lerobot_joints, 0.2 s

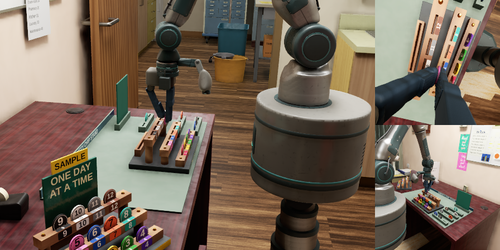R joints -22 28 128 -2 24 -76, 421 153 137, 1 -1 -100, -99 -17 -1, 2. Torso joints 194. Base. Camera -34 1436 616, 27 -90 -35, -95 -30 3
{"j1.pos": -21.8, "j2.pos": 27.8, "j3.pos": 127.7, "j4.pos": -1.7, "j5.pos": 24.2, "j6.pos": -76.2, "grip.pos": 2, "t1.pos": 194.0, "forward.pos": 0.0, "left.pos": 0.0, "turn_left.pos": 0.0}

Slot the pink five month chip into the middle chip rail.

{"j1.pos": -27.2, "j2.pos": 30.3, "j3.pos": 128.2, "j4.pos": -0.3, "j5.pos": 21.2, "j6.pos": -72.1, "grip.pos": 0, "t1.pos": 194.0, "forward.pos": 0.1, "left.pos": -0.2, "turn_left.pos": 0.0}
